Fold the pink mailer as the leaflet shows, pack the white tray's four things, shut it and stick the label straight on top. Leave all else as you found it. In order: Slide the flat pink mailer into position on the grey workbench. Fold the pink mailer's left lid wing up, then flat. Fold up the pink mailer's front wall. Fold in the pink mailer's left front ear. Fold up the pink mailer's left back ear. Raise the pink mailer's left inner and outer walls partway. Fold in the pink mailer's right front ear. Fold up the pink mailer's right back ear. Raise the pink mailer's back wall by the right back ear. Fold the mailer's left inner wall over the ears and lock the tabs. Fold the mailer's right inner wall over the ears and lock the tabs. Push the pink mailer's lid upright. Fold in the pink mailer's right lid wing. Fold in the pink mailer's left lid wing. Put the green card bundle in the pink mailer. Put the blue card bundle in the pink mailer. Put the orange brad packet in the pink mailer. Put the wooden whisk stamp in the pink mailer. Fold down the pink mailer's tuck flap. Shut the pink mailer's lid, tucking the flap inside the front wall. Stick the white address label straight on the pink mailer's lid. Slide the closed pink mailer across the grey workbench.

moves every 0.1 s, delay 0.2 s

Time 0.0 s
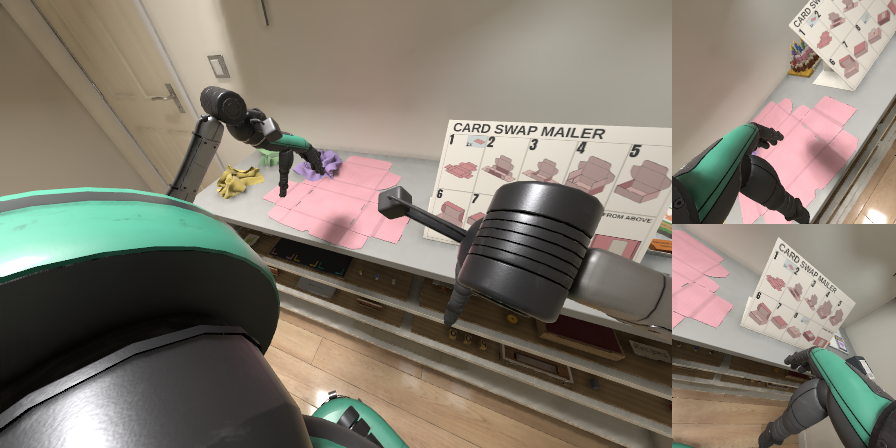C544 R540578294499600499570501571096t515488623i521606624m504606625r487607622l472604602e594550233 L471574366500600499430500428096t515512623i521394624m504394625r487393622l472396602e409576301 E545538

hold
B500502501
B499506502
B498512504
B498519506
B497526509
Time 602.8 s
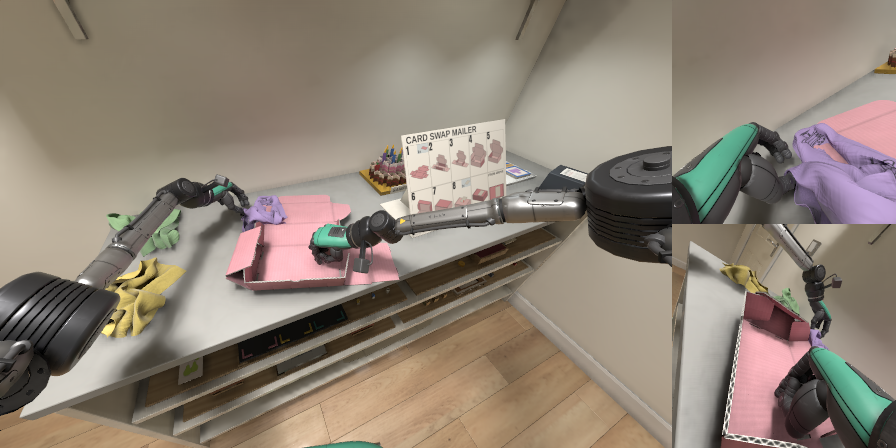C541 R489619348475596510410473533000t521544580i518544623m506544574r490540567l478539560e584534299 L425613398536591522512519403036t515478624i523427625m506427625r490459564l479460558e417566281 E494533

hold
L499498500
L496493500
L493484499
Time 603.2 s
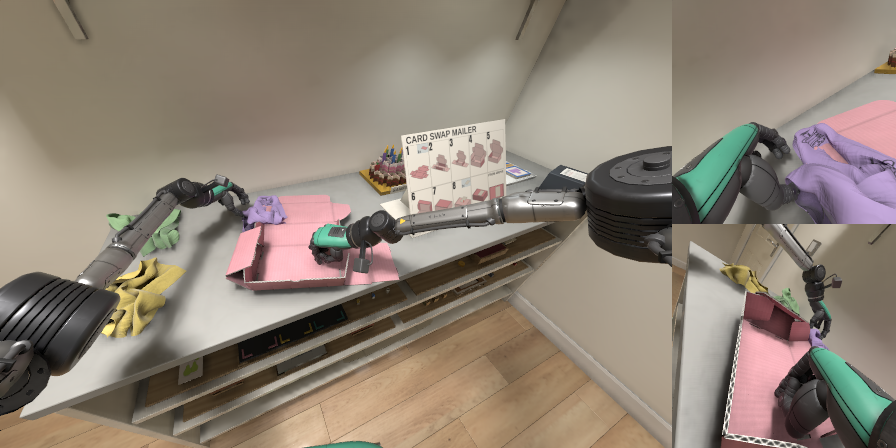C541 R489619348475596510410473533000t521544580i518544623m506544574r490540567l478539560e584534299 L425613398536591522512519403042t515482624i523424625m506425625r490459566l479460559e417566281 E494533

L492471496
L493469495e481494493
L496482497
hold
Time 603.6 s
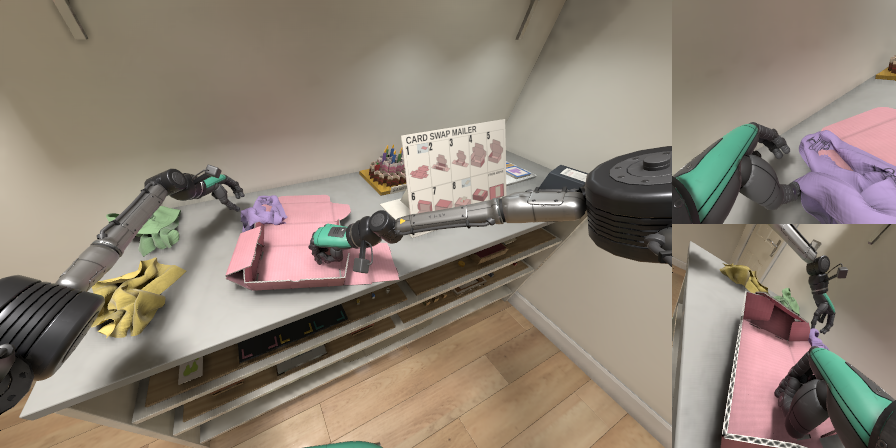C541 R489619348475596510410473533000t521544580i518544623m506544574r490540567l478539560e584534299 L422603397536591523512519403042t515482624i523424625m506425625r490459566l479460559e412565278 E494533

hold
L501500501
Ri502491496 L501498500t500497500i500502500m500502500
L501488496t500495500
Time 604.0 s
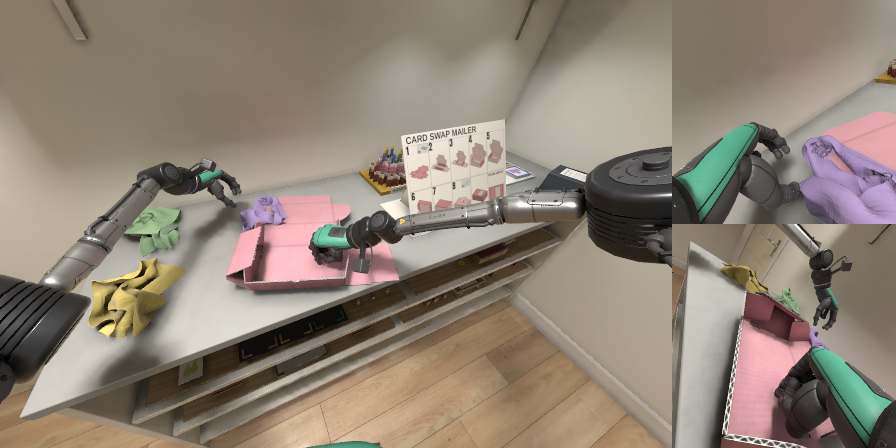C541 R489619348475596510410473533000t521544580i518543622m506544574r490540567l478539560e584534299 L422602396536591522512519403042t515482624i523424625m506425625r490459566l479460559e411564278 E494533

L501477491t501486497i500506499m500506498r500500498l500500498
L504468485500504502500t500498500i500501500m500501500r500501500l500501500
Ri502492496 L508465479500509504500t500504500
L513473476500515505500r500500501l500500501
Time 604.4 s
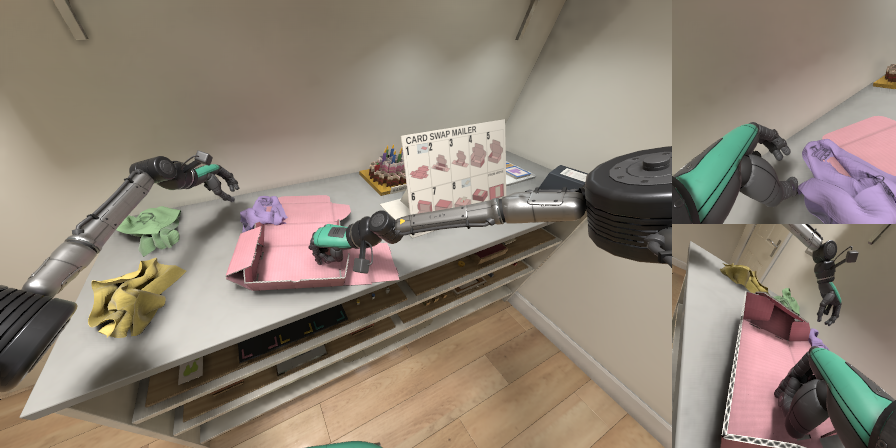C541 R489619348475596510410473533000t521544580i518543623m506544574r490540567l478539560e584534299 L423594393535591522510520402028t516472623i523429625m506429624r490460565l479461558e406564275 E494533

Ri502493496 L515484476499518506500
L516491477499519507500
L517492478500520508500
L517493477500520508500
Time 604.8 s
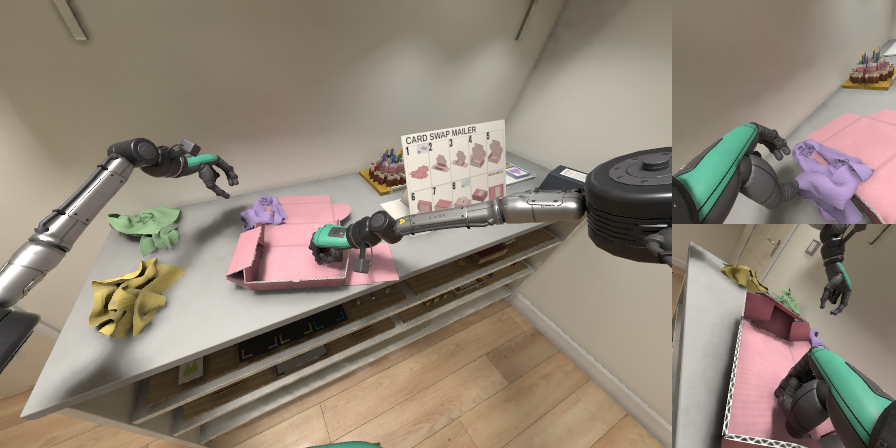C541 R489619348475596510410473533000t521544580i518543622m506544574r490540567l478539560e584534299 L428585383531594514486519403037t515479624i523427625m506427625r490460566l478461559e401563271 E494533

Ri502492496 L517493477499520507500
L518495478499520507500
L519496479500520507500
L520497480500520507500
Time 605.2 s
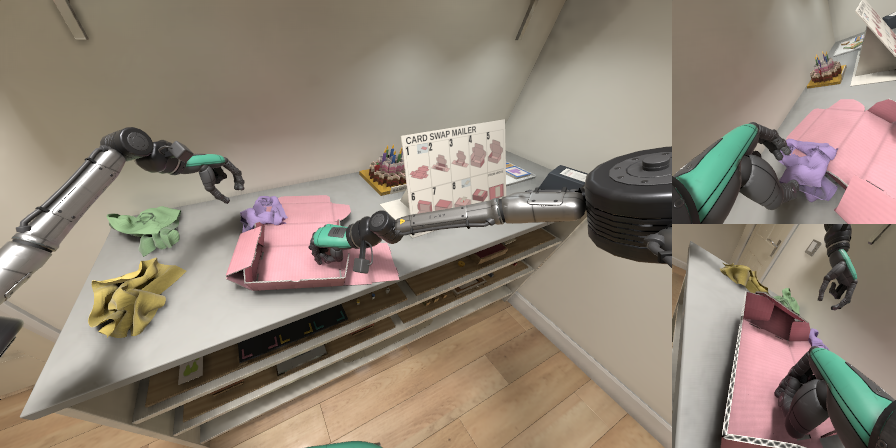C541 R489619348475596510410473533000t521544580i518543622m506544574r490540567l478539560e584534299 L435583373523597507458516411037t515479624i523427625m506427625r490460566l478461559e399563269 E494533

L521499480499520506500
L523501481499520506500
L524503482500520506500
L525503483500520506500
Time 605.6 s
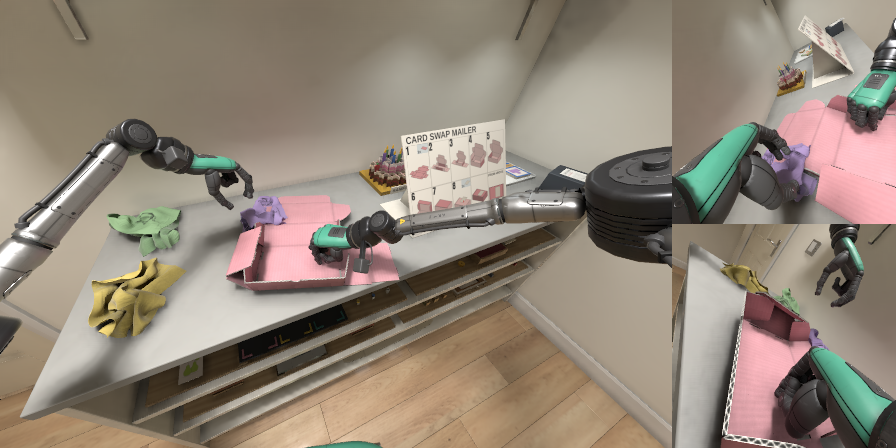C541 R489619348475596510410473533000t521544580i518543622m506544574r490540567l478539560e584534299 L443582364515599501433511426037t515479624i523427625m506427625r490460566l478461559e399563270 E494533

L525504483500520506500
L525504483500520506500
L525505483500519506500e506497507
L525504483500519506500
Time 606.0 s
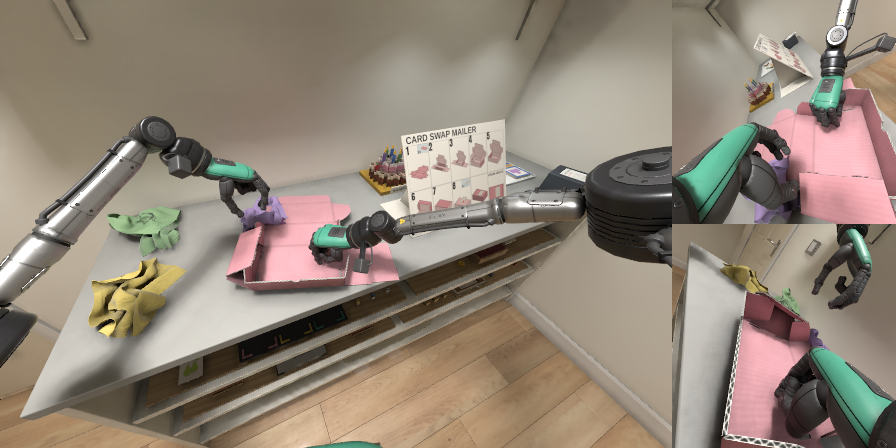C541 R489619348475596510410473533000t521544580i518543622m506544574r490540567l478539560e584534299 L453584356506600499414505448037t515479624i523427625m506427625r490460566l478461559e402563272 E494533

L525505483500519506500
L524512483500519505500
L521521485499517505500
L514531490499512503500
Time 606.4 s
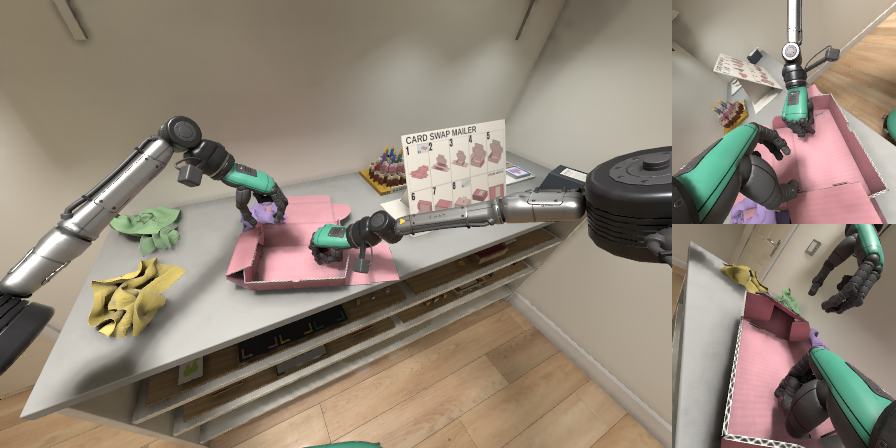C541 R489619348475596510410473533000t521544580i518543622m506544574r490540567l478539560e584534299 L462586349497600500404497474037t515479624i523427625m506427625r490460566l478461559e405562275 E494533

L507538496500506501500
L503542498500503500500
L502541499500502500500
L502535499500502500500
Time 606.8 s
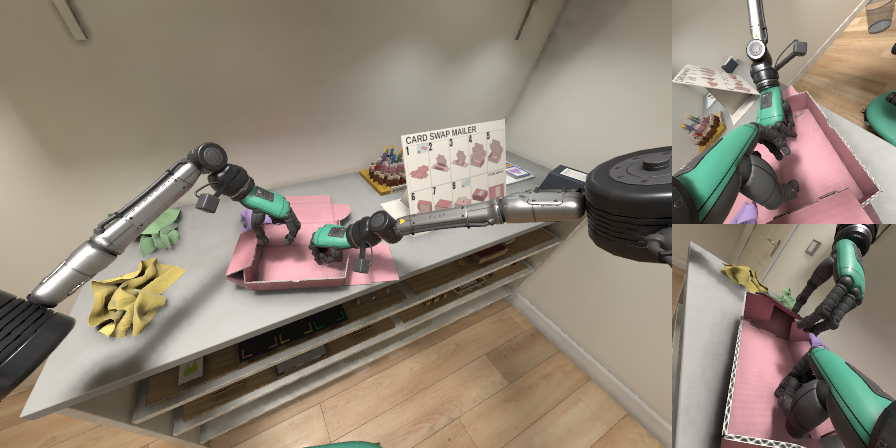C541 R489619348475596510410473533000t521544580i518543622m506544574r490540567l478539560e584534299 L466601346495600500401495485037t515479624i523427625m506427625r490460566l478461559e407568274 E494533

L501527500
L501520501
L500517500
L500516500
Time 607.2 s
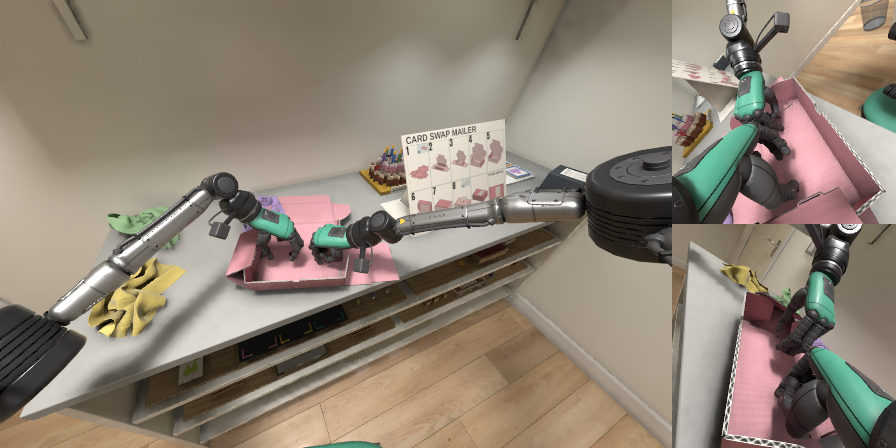C541 R489619348475596510410473533000t521544580i518543622m506544574r490540567l478539560e584534299 L467613345495600500401495487037t515479624i523427625m506427625r490460566l478461559e409572272 E494533

L500516500
L501516501
L501515501
L499515501i500499501
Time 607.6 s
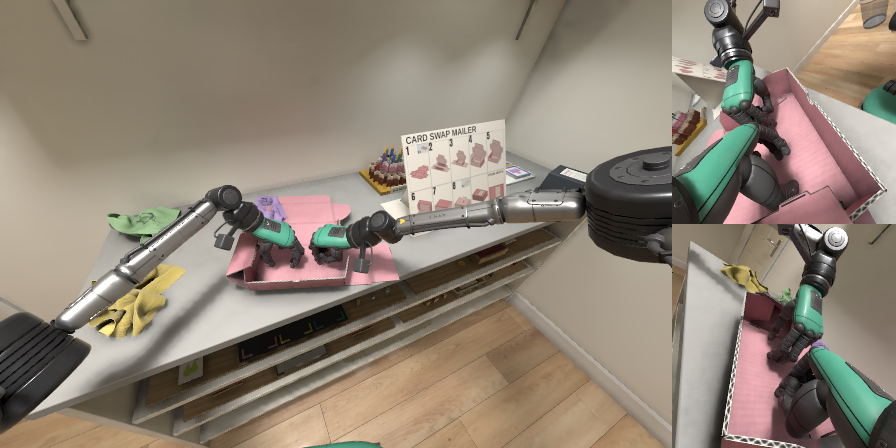C541 R489619349475596510410473533000t521544580i518543622m506544574r490540567l478539560e584534300 L467618346495600500401495487036t515479624i524429625m506428625r490460566l478461559e409574271 E494533

Ri502492496 Li500497501
Li500496502
Li500494502m500496501
R503507499 Lm500496502
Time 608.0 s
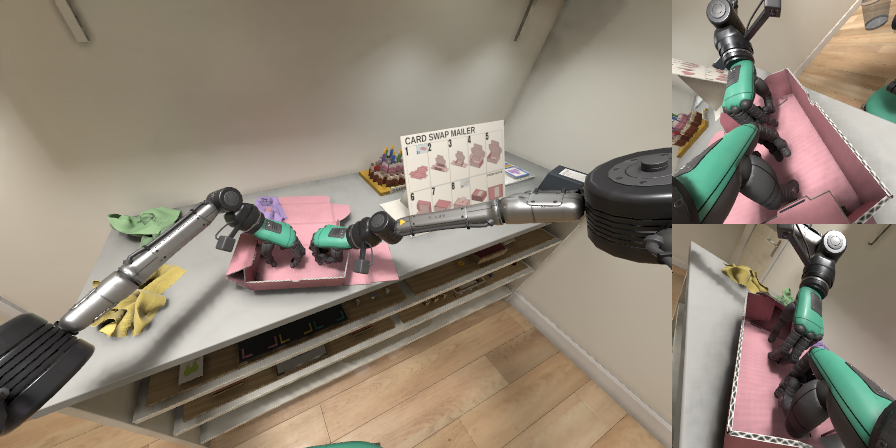C541 R489619349475596510410473533000t521544580i518542622m506544574r490540567l478539560e583534300 L468619346497600500401497487034t515479624i524431624m506430624r490460566l478461559e410575272 E494533

R503499499 Li500493502m500496502
R504488500 L497514500i500492502m500496502
R503476502i500499500 Li500492503m500495502
R503471503i498509505 Li500491503
R505467503499502499500i498510505 Li500490503m501494503
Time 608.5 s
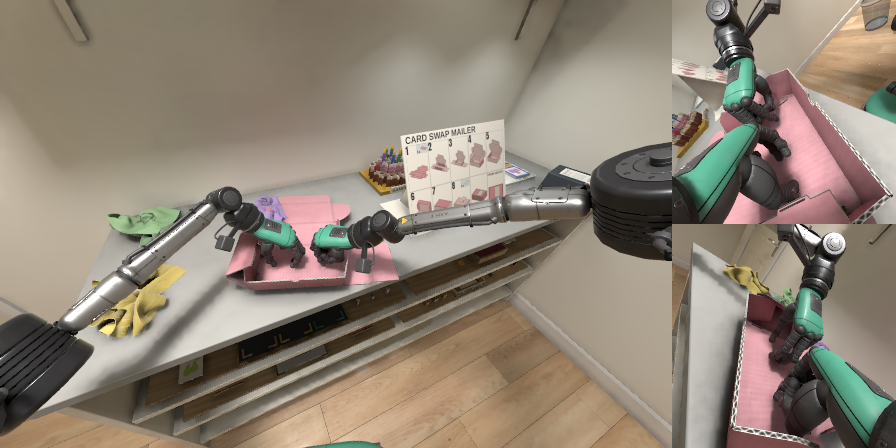C541 R491616348475596509409473533000t521544580i519536619m506544574r490540567l478539560e584529299 L467618346497600500401497487034t515479624i524431624m506429624r490460566l478461559e409574271 E494533

R508463506498504499500i499507503 Li501489502
R509464508495506500500
R510470510491509501500 Li500489502
R509478511488511503500i500501500 Li500488502
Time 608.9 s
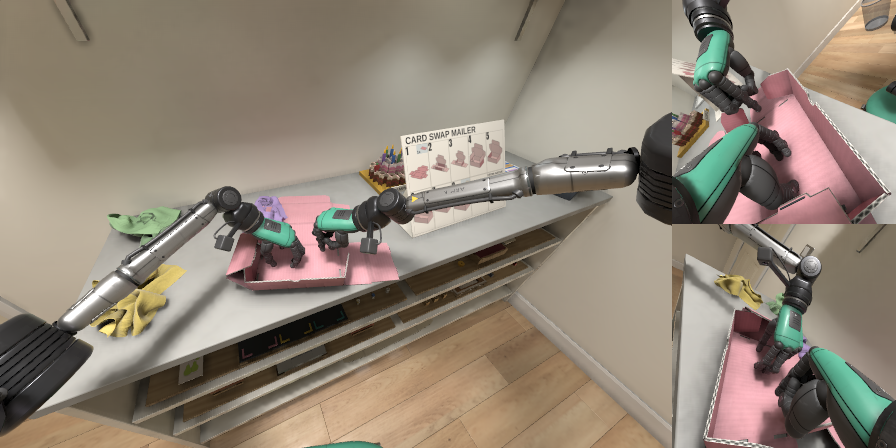C541 R493601349476597509411474537000t521544580i517547624m506544574r490540567l478539560e586516296 L467618346497600500401497487035t515479624i524430625m506428625r490460566l478461559e409574271 E494533

R507486511486512504500
R506493511484512504500 Li500487501
R504495511484512504500e498498500
R505497511485512504500i499502501e497499501 Li500487501m500496501
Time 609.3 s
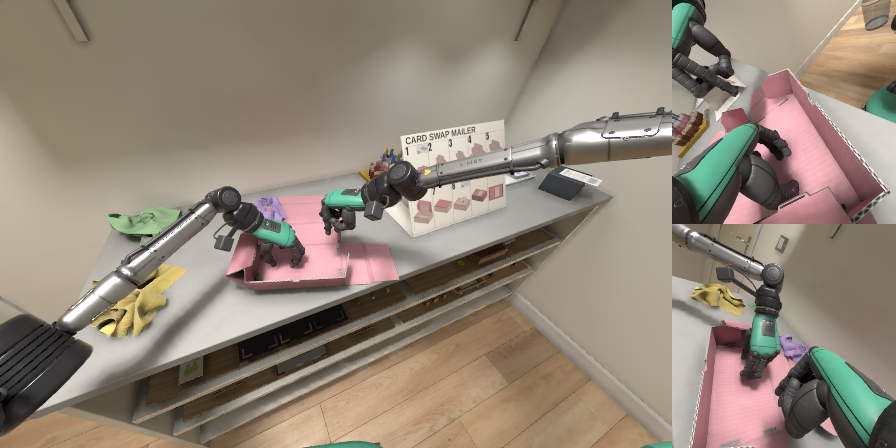C541 R497593352472596496419479554000t521544580i518546624m506544574r490540567l478539560e585511295 L467618346497600501401497487036t515479624i524430625m507427626r490460566l478461559e409574271 E494533

R505498511485512504500e497499501 Li500486501
R505497510485511504500e497499501 Li500486502
R505498510484512505500e496500502
R505499510484512505500 Li500486502
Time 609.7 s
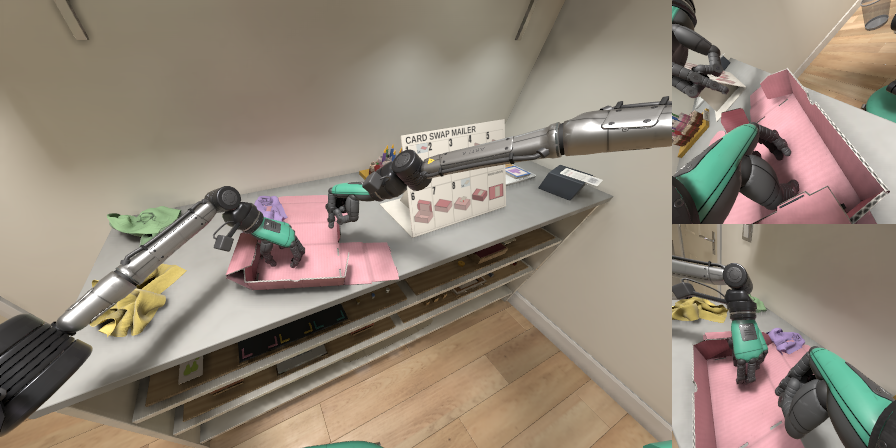C541 R498591355465592481431488571000t521544580i517547624m506544574r490540567l478539560e584510295 L467618346497600501401497487036t515479624i524429625m506427625r490460566l478461559e409574271 E494533

R504499510485512504500
R505499510485512504500 Li500485502
R505498510485512504500
R506499509485512505500
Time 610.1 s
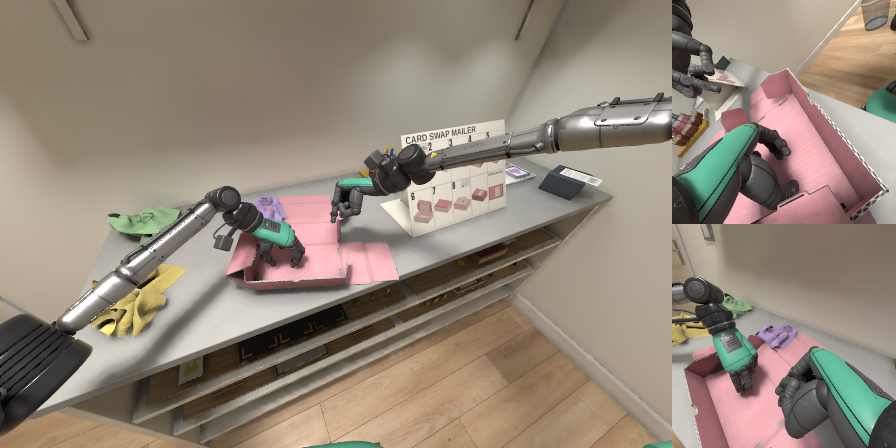C541 R500589357455584469445501583000t521544580i517548625m506544574r490540567l478539560e582510296 L467618346497600500401497487036t515479624i524429625m506427625r490460566l478461559e409574271 E494533

R505499510485512505500 Li500484501
R506500510484512504500 Lm500498501
R505499509485511504500
R503500507490507503500
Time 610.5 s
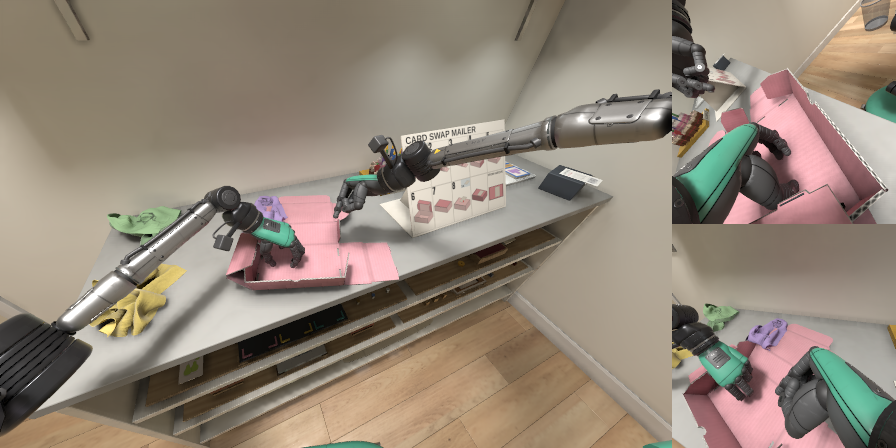C541 R502587360443572461459517590000t521544580i517548625m506544574r490540567l478539560e580510296 L467618346497600500401497487037t515479624i524429625m506426625r490460566l478461559e409574271 E494533

Li500483502
Lm500499502
R500501502 Li500483501
Lm500499501
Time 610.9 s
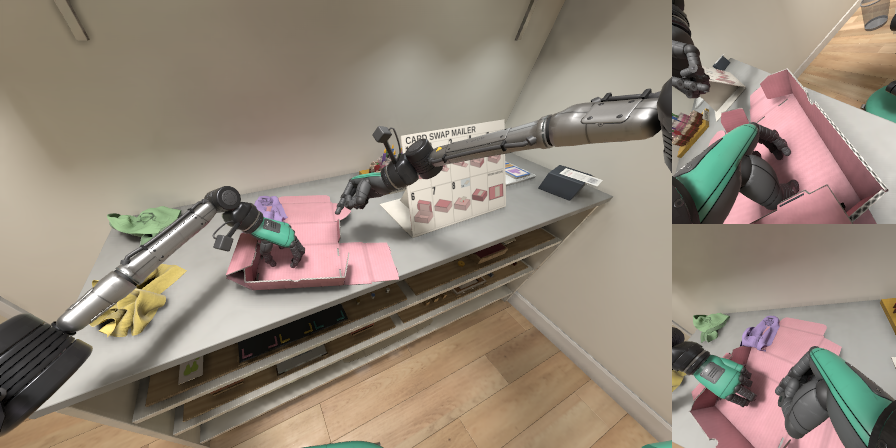C541 R503587362438566458466526590000t521544580i517548625m506544574r490540567l478539560e580510297 L467618346497600500401497488037t515479624i524429625m506426626r490460566l478461559e409574271 E494533

Rt499500508i499511503m500501504 Li500482501
Rt496488530i498538503m499508519r500501512l500499505
Rt496462541i501564493m497540539r498522539l499505527
Rt496432524i504563483m494573531r497565545l495537544 Lm500499501
Rt496435499i506542481m498568513r497583523l488573527
